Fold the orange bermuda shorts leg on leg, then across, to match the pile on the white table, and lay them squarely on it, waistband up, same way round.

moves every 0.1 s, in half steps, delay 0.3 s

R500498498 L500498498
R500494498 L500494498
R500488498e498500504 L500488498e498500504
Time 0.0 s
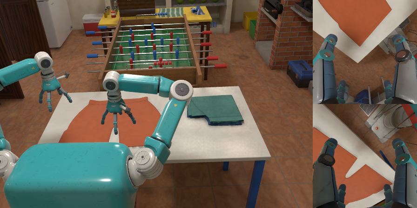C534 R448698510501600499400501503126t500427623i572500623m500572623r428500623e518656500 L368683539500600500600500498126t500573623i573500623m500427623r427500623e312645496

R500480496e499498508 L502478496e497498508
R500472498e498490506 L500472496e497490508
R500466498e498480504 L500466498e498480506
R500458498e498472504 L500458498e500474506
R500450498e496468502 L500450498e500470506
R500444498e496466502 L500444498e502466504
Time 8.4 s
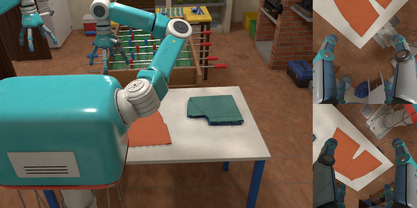C534 R448623510500600499400500503126t500427623i572500623m500572623r428500623e515595504 L368608539500600501600500498126t500573623i573500623m500427623r427500623e314585503

B529496437
B531495434
L499498498500502500500 B533493439
B534490449
B532489455
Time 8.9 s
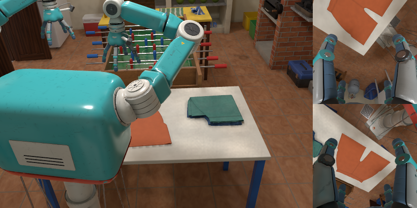C534 R462623514500600499402500521126t500427623i572500623m500572623r428500623e526594496 L389608556500600501598500480126t500573623i573500623m500427623r427500623e329585531

B528487461
B524485473
B519483487
R496496496 L493496496500498500500 B513482501
L493496496
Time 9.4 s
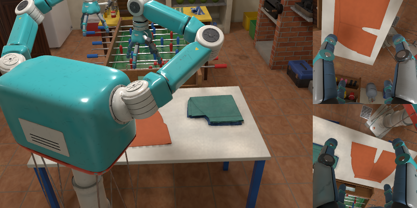C534 R483623516500600499411500546126t500427623i572500623m500572623r428500623e540594481 L425609577500600500589500454126t500573623i573500623m500427623r427500623e360585568

hold
hold
hold
L504498499
hold
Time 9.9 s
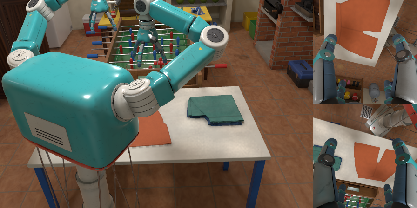C534 R487623518500600499413500549126t500427623i572500623m500572623r428500623e543594482 L430608581500600500588500452126t500573623i573500623m500427623r427500623e365585574

hold
hold
hold
R500498497
B500500500
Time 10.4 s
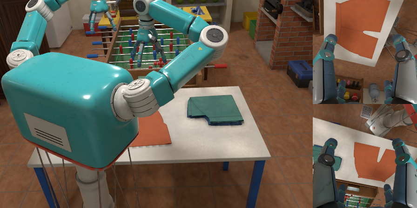C534 R487623518500600499413500549126t500427623i572500623m500572623r428500623e543594482 L430608581500600500588500452126t500573623i573500623m500427623r427500623e365585574

R499504499 L499504499
R497510494e500520503 L497510494e503520503
R497520497e498532504 L497520497e504534504
R500530503e498540504 L501532501e506542503
R500536503e500544503 L501536501e503544503
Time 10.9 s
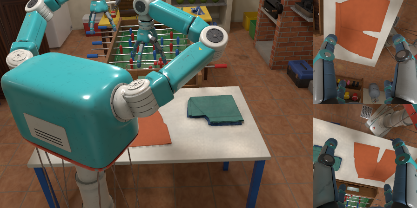C534 R487624518500600499413500549126t500427623i572500623m500572623r428500623e543595481 L430609580500600500588500452126t500573623i573500623m500427623r427500623e365585574

R500542497e500550503 L497542497e501550504
R497548494e503554503 L497548494e500554506
R497546497e501550501 L499546496e500550503
R500542500e500546503 L500542500e501546501
R500540500e501544501 L500538500e501544501
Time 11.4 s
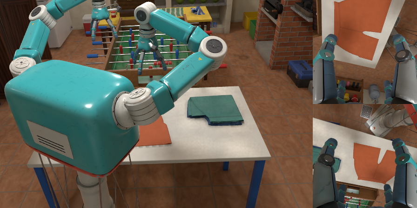C534 R487633518500600499413500549126t500427623i572500623m500572623r428500623e543606483 L430618580500600500588500452126t500573623i573500623m500427623r427500623e366596575

R499536499e500542503 L499534499e501540501
R497532497e499540501 L497532497e500538500
R499540496e501544501 L497540497e499542501
R500538497e501542501 L499538499e500540500
R500538500e500542503 L500538500e500540500
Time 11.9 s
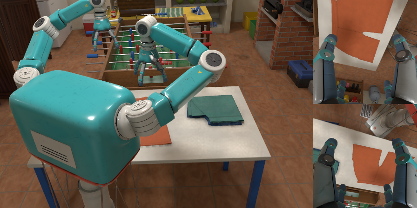C534 R487645518500600499413500549126t500427623i572500623m500572623r428500623e543618483 L430630581500600500588500452126t500573623i573500623m500427623r427500623e366609576

R499536499e500542503 L499538499e501542501
R499536499e500542503 L497536497e501542501
R499538499e500544503 L500538497e501542501
R500542497e500548503 L500542497e500542503
R500540497e501546501 L499540499e500542503
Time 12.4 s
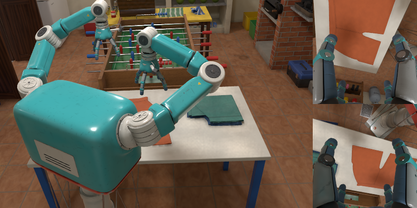C534 R487656518500600499413500549126t500427623i572500623m500572623r428500623e543630484 L430641581500600500588500452126t500573623i573500623m500427623r427500623e366620576

R499536499e500542503 L499536499e501540501
R499538499e500542503 L499536499e501540501
R499540499e501544504 L499540499e500542503
R499536499e501542504 L500538497e500540503
R499536499e501540504 L500536497e500538503
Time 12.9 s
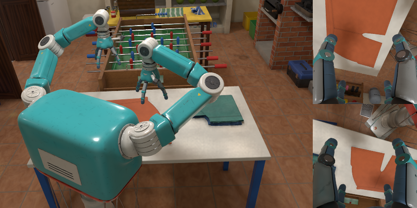C534 R487667518500600499413500549126t500427623i572500623m500572623r428500623e544642485 L430653581500600500588500452126t500573623i573500623m500427623r427500623e366631577

R497534497e501538501 L499532499e500536503
R499534496e500538503 L499532499e501538501
R500536497e501544504 L499538499e500542503
R499538499e501546504 L499540499e500544503
R499542499e501546504 L499540499e500544503
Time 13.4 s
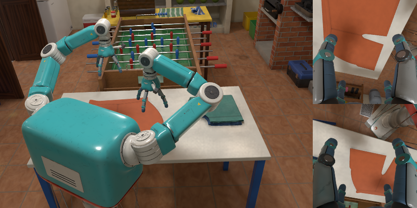C534 R487678518500600499413500549126t500427623i572500623m500572623r428500623e544653486 L430663581500600500588500452126t500573623i573500623m500427623r427500623e366641577

R499540499e501546504 L497538497e501542504
R499532499e500540506 L499532496e503538503
R499522499e500532506 L500522497e504532502
R500514497e500522503 L499514499e501522501
Re501512501
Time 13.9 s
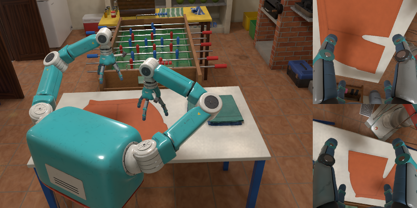C534 R487689518500600499413500549126t500427623i572500623m500572623r428500623e544665487 L430675581500600500588500452126t500573623i573500623m500427623r427500623e366653578

hold
hold
L499500499
hold
hold
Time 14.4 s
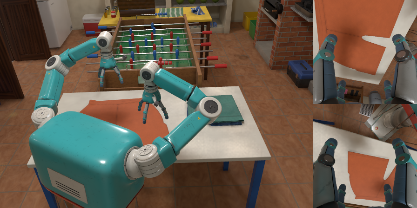C534 R487693518500600500413500549126t500427623i572500623m500572623r428500623e544669488 L430678580500600500588500452126t500573623i573500623m500427623r427500623e366657578

Li502500499r498500499
Li509500496r491500496
Li514500492r486500492
Li515500491r485500491
Li513500491r487500491
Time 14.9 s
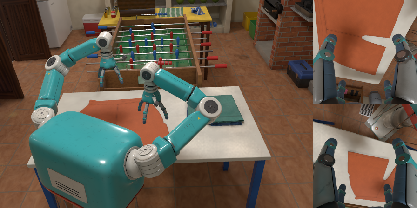C534 R487693518500600499413500549126t500427623i572500623m500572623r428500623e544669488 L430678580500600500588500452126t500573623i573500623m500427623r427500623e366657579

Li512500492r488500492
Li507500495r493500495
Li504500497r496500497
hold
Ri503500499r497500499
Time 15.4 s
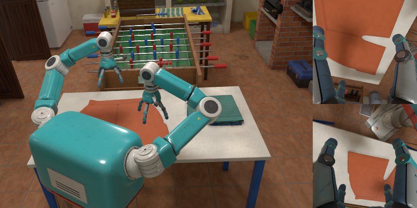C534 R487693518500600499413500549126t500427623i572500623m500572623r428500623e544669488 L430678580500600500588500452126t500573623i592500612m500427623r408500612e366657579

Ri510500495r490500495
Ri517500491r483500491
Ri513500492r487500492
Ri511500492r489500492
Ri508500493r492500493 Lr499500499
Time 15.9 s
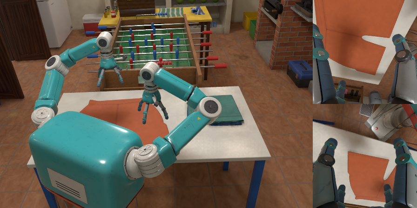C534 R487693518500600499413500549126t500427623i576500622m500572623r424500622e544669488 L430678580500600500588500452126t500573623i596500609m500427623r404500609e366657579

Ri508500494r492500494
hold
Rt500502500m500499500 Lt500498500m500502500
R506500492500502500500t500510500m500490500e507494487 L510502493500498500500t500490500m500510500
R517500484500504500500t500512500m500488500e519484468 L524508488500494500500t500488500m500512500e516486493
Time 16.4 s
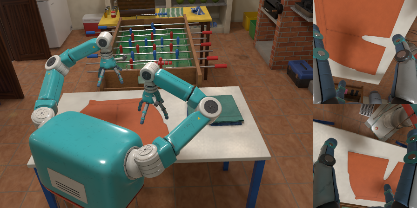C534 R487693518500600499413500549126t500427623i594500610m500572623r406500610e544669488 L430678580500600500588500452126t500573623i596500609m500427623r405500609e366658579

R529502475500506500500t500511500m500489500e527478453 L539512483500492500500t500489500m500511500e520476489
R532502473500506500500t500508499m500490499e530476444 L544514480500492500500t500492500m500511500e527474488
R535502470500506500500t500506500m500490500e529478440 L547520480500490500500t500494500m500511500e532476487
R539504469500508500500t500505500m500489500e529480434 L550522483501488499500t500495500m500511500e534480487
R543504464500510500500t500505500m500488500e528478427 L554524479501488499500t500495500m500511500e543492490
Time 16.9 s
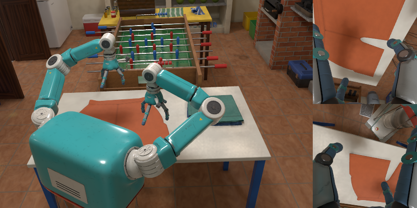C534 R490694515500600499414501551108t500439623i596500609m500561624r404500609e548667482 L435680579500600500589500455108t500561623i596500609m500439623r405500609e369655577

R545504463500510500500t500506500m500489500e526480420 L556528478500488500500t500494500m500511500
R548504460500510500500t500508500m500495500 L557532476500486500500t500492500m500505500
R551506458500510500500t500508500m500495500 L560536476500486500500t500492500m500505500
R552506456500510500500t500508500m500496500 L560540476500486500500t500492500
R555506456501510499500t500507500 L560542476501484499500t500496500m500502500
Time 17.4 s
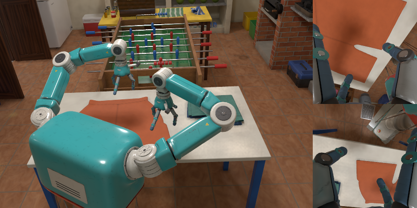C534 R501695507500600499418501558083t500449623i596500609m500545623r404500609e555661463 L449687574500600500593500464083t500551624i596500609m500455624r405500609e380652574

R556506455501512499500t500504499m500489498 L557544476501484499500t500491498i499500500m500518496r501500500
R558506454500512500500t500501500m500499500 L557548476500484500500t500497500i501500499m500501500r499500499
R558506454500512500500t500501500 L557550476500484500500t500499500m500498500r498500498
R559508452500512500500 L554550476501484499500i503500497r498500498
R559506452500512500500 L550552477501484499500r497500497
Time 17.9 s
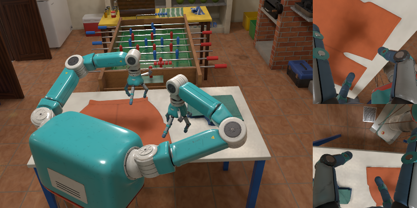C534 R516698495500600500425500566064t500460623i596500609m500538623r404500609e560663442 L465698568500600500598500478064t500540623i595500610m500463623r405500610e395656572

R557506452500512500500 L546554479500484500500
R558506454500512500500 L544554480499484499500i503500497r498500498
R556506455501512499500 L542554483500486497500
R555506456501512499500 L537556481501490499500
R552506456500510500500 L533558483500492500500r498500498
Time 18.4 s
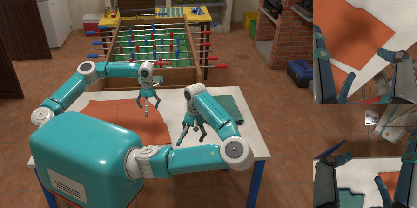C534 R532700483500600500432500574065t500461623i596500609m500539623r404500609e557664417 L480713562499600500600501493064t500539623i594500611m500462623r407500611e409663567

R551506458499510499500 L532558484500492500500
R549506462499510499500 L529556487501492499500r498500498
R545504463500510500500 L526554487501494499500r495500496
R542504466500508500500 L523554489500494500500
R539504469501508499500 L520550489500494500500
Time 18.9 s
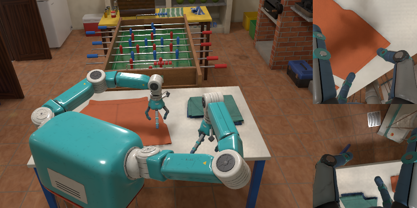C534 R547702471500600500440500580065t500461623i596500609m500539623r404500609e548661400 L490729558499600499600501503064t500539623i594500610m500461623r408500612e419673562

R536504471501508499500 L516546491501494499500
R532502473500506500500 L513542490501496499500
R528502477500506500500 L513536493500496500500
R517502484 L509524495
hold
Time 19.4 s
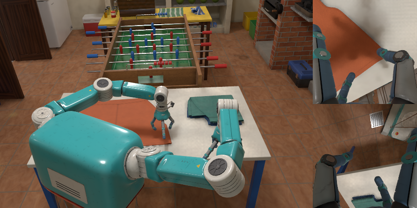C534 R558704463500600500447500585065t500461623i596500609m500539623r404500609e541659392 L496744555500600500600500509064t500539623i594500610m500461623r405500609e425681557

L499498499
hold
hold
hold
R499496499
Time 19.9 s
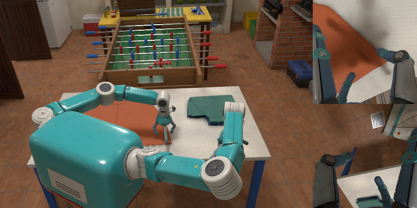C534 R562705459500600500449500586065t500461623i596500609m500539623r404500609e539658390 L498750554499600500599501511064t500539623i594500610m500461623r404500609e427685554

R499494499 L499494499
hold
hold
hold
L500504500
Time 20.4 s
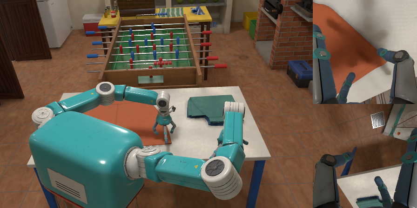C534 R562705459500600500449500586065t500461623i596500609m500539623r404500609e540658390 L498749554500600500599501511064t500539623i594500610m500461623r404500609e427685554

L500510500
L501516499
L501518499
L501520499
L500520500
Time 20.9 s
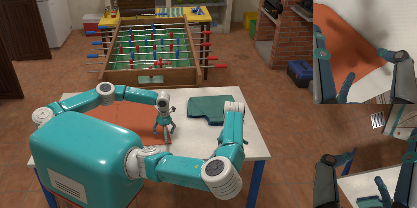C534 R562704459500600500449500586065t500461623i596500609m500539623r404500609e540658390 L498751554500600500599500511064t500539623i594500610m500461623r404500609e427686554

L500516500
L500512500
L501506499
hold
hold
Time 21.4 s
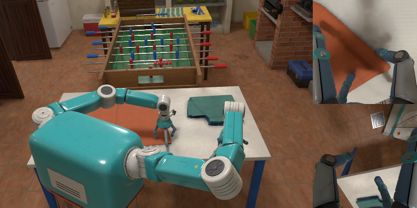C534 R562704459500600500449500586065t500461623i596500609m500539623r404500609e540658390 L499756554499600500599501511064t500539623i594500610m500461623r404500609e428689553

hold
L499500499
L499504499
L500506500
L500504500
hold
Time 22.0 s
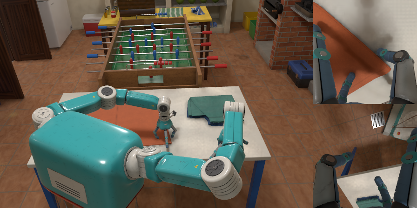C534 R562704459500600500449500586065t500461623i596500609m500539623r404500609e540658390 L499757554500600500599501511064t500539623i594500610m500461623r404500609e428690553

hold
Lt500496500i502500498m500503501
Lt500495500m500504501
Lt500495500m500504501
L500502500500500497500t500495500m500505500
Lt500495500
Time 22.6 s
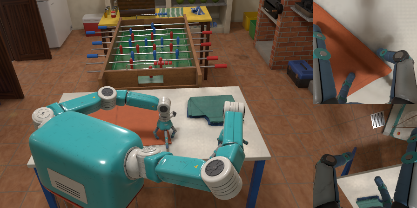C534 R562704459500600500449500586065t500461623i596500609m500539623r404500609e540658390 L499758554499600500599501511063t500538623i594500610m500462622r404500609e429691552

Lt500495500
Lt500495500
Lt500495500
Lt500495500m500504501
Lt500495500m500500501
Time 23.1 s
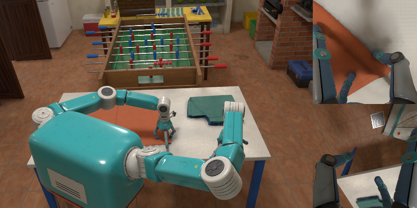C534 R562704459500600500449500586065t500461623i596500609m500539623r404500609e540658390 L499758554499600500599501511054t500530623i594500611m500463623r404500609e428691553

Lt500495500
Lt500495500
Lt500495500
Lt500494500
Lt500494500
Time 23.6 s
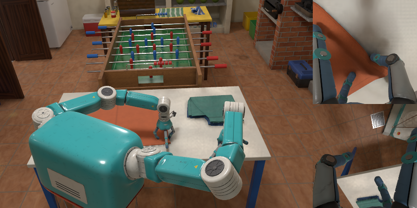C534 R562704459500600500449500586065t500461623i596500609m500539623r404500609e540658390 L499758554499600500599501511046t500523623i594500611m500463623r404500609e428691553

Lt500494500
Lt500494499
Lt500494499
Lt500495500
Lt500496500
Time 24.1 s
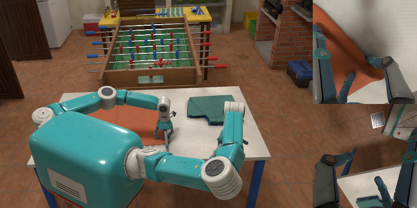C534 R562704459500600500449500586065t500461623i596500609m500539623r404500609e540658390 L499758554499600500599501511038t500514624i594500611m500463623r404500609e428691553

Lt500496500
Lt500495500
Lt500495500
Lt500495500
Lt500495500
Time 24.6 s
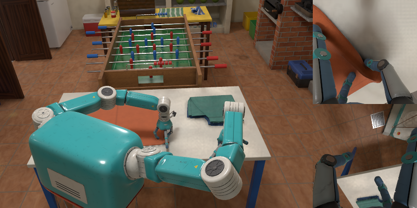C534 R562704459500600500449500586065t500461623i596500609m500539623r404500609e540658390 L499758554499600500599501511031t500507623i594500611m500463623r404500609e428691553

Lt500488491i501500499m500521494r501500500
Lt500476479i499500501m500540481r503500503
Lt500472470i496500503m500549467r505500504
Lt500479479i495500504m500537473r506500504
Lt500480480i495500504r506500504
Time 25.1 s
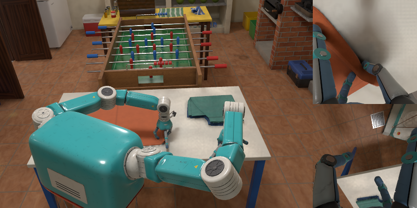C534 R562704459500600500449500586065t500461623i596500609m500539623r404500609e540658390 L499758554499600500599501511019t500498622i594500611m500466623r405500609e428691553

Lt500480480i495500504r506500504
Lt500479479m500539472r506500504
Lr506500503
Lt500479478i498500501m500539471r506500503
Lm500540470r505500503
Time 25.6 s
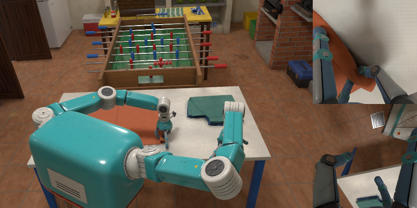C534 R562704459500600500449500586065t500461623i596500609m500539623r404500609e540658390 L499759554500600500599500511000t500490616i588500616m500476620r413500616e428691553

Lt500479477r505500503
Li497500502
Li496500502r502500501
hold
hold
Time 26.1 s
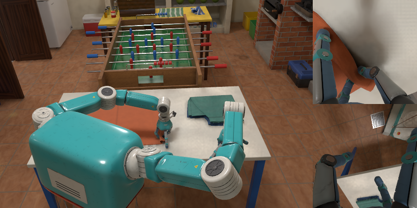C534 R562704459500600500449500586065t500461623i596500609m500539623r404500609e540658390 L499759554500600500599500511000t500489617i584500618m500476621r422500621e428691553

Li497500501
Li496500502r501500500
Li496500502
Li496500502
hold
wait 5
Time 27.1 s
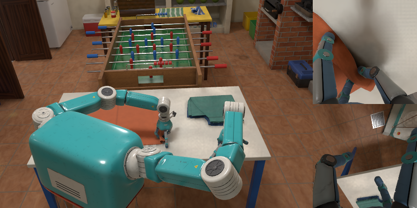C534 R562704459500600500449500586065t500461623i596500609m500539623r404500609e540658390 L499759554500600500599500511000t500489617i577500621m500476621r425500622e428691553

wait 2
L494488500500500494500
L489474500500500489500
L487462501500500483500
L484460501502500482500
L479464501502500479500
L477468502501500477500
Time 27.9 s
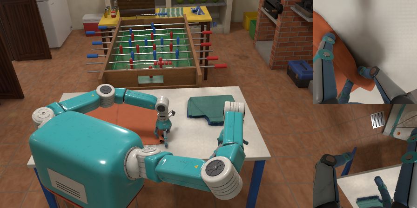C534 R562704459500600500449500586065t500461623i596500609m500539623r404500609e540658390 L498756554504600500599496511000t500489617i576500622m500476621r425500622e425688557

L474472502501500475500
L473474501502500473500
L469476499502500473500
L467478500502502473500
L466480502502502473500e440486529
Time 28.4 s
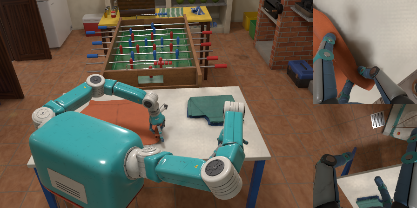C534 R562704459500600500449500586065t500461623i596500609m500539623r404500609e540658390 L493748555524597502596476510000t500489617i575500622m500476621r425500622e412681569

L466482502502502473500e436488528
L465484500502502473500
L465486500502502473500
L467490500502502476500
L469492499502502476500
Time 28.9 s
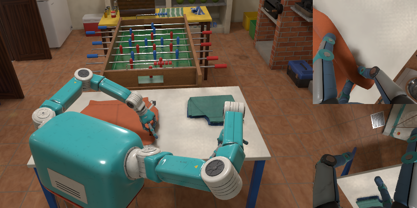C534 R562704459500600500449500586065t500461623i596500609m500539623r404500609e540658390 L485742555548588504587452508000t500489617i575500622m500476621r425500622e395676578

L469492499502500479500
L470494501501500480500
L476496501500502483500
L480498499502502487500
L489498500502500493500
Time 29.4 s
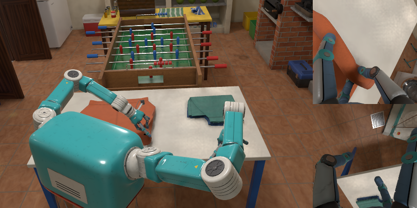C534 R562704459500600500449500586065t500461623i596500609m500539623r404500609e540658390 L477739556567574505574433506000t500489617i575500622m500476621r425500622e379681583

hold
hold
hold
L499498499501500499500
hold
